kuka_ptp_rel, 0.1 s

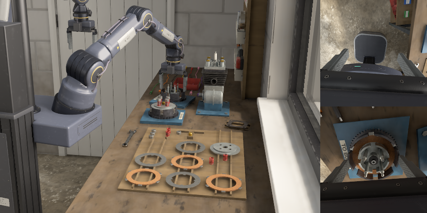R joints 9 57 -14 54 -8 64 -10, 614 -373 74, 0 0 -100, -6 -100 0, 110. L joints -47 28 -6 93 -13 74 46, 377 -20 291, 0 0 -100, 0 -100 0, 110. Torso joints 531. Base. Camera -1390 -1011 668, 90 31 -31, 33 -94 0

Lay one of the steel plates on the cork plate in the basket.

R: PTP_REL {A1 -0.31, A2 -0.87, A3 -0.03, A4 -0.11, A5 -0.05, A6 1.03, A7 -0.01}
